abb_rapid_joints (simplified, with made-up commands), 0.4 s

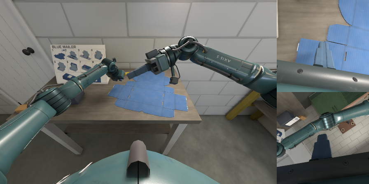R joints 83 39 -74 102 -41 53 -31, 408 26 1156, -23 91 -36, -92 -9 37, 0. L joints 69 16 -64 50 54 -60 17, 716 133 918, 52 -15 -84, -25 -97 2, 0. Torso joints 416. Base. Head 0 43. Camera 112 0 1350, 73 0 -68, 0 -100 0
T_ROB_R: MoveAbsJ [82.9,39.4,-73.8,102.4,-41.4,53.4,-31.3], v10, fine, tool0;
T_ROB_R: g_MoveTo 0.0;
T_ROB_L: MoveAbsJ [69.4,15.9,-64.3,50.3,54.0,-59.6,17.4], v10, fine, tool0;
T_ROB_L: g_MoveTo 0.0;
Set_torso [416.3];
Set_base [0.0,0.0,0.0];
Set_head [-0.1,43.0];

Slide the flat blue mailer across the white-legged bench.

T_ROB_R: MoveAbsJ [77.7,48.2,-77.1,102.7,-30.8,28.2,-5.8], v300, fine, tool0;
T_ROB_R: g_MoveTo 0.4;
T_ROB_L: MoveAbsJ [69.3,16.0,-64.3,50.4,53.9,-59.6,17.4], v10, fine, tool0;
T_ROB_L: g_MoveTo 0.4;
Set_base [0.0,0.1,0.0];
Set_head [0.0,42.9];
